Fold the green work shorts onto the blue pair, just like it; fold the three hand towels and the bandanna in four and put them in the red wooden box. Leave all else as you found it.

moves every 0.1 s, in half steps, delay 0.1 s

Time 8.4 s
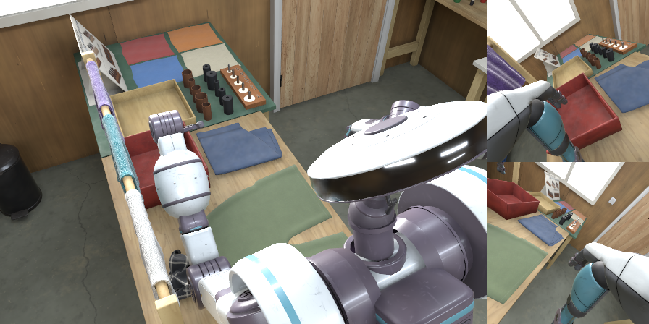C546 R588756504500600499455501589119t521486652i530630654m506630655e703691429 L431753508500600500545500411119t521513652i530370654m506370654e470760394

B498494505
B498495504
B499496502
B499498501
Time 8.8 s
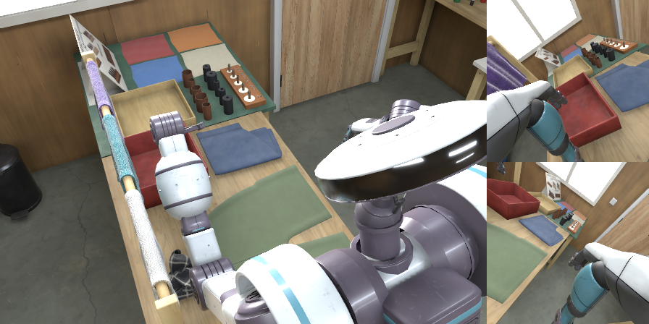C546 R588756505500600499454501589119t521486652i530630654m506630655e704691431 L431753507500600500546500411119t521513652i530370654m506370654e471760393

hold
hold
hold
hold
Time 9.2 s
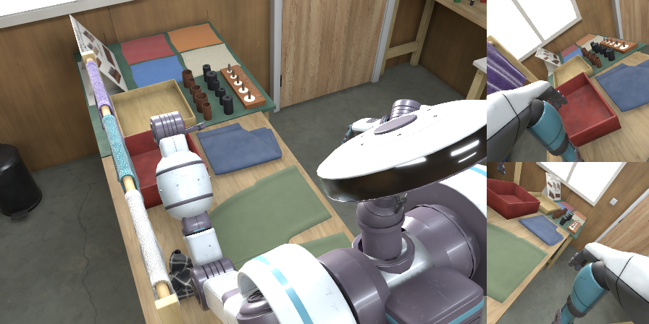C546 R588756505500600499454501589119t521486652i530630654m506630655e704691431 L431753506500600500546500411119t521513652i530370654m506370654e472760393

hold
hold
hold
hold
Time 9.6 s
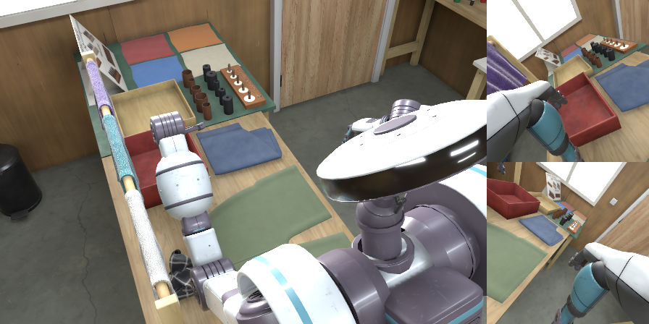C546 R588756505500600499454501589119t521486652i530630654m506630655e704691431 L431753507500600500546500411119t521513652i530370654m506370654e472760393

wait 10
B497498501
B488491503
B477483506
B466475509
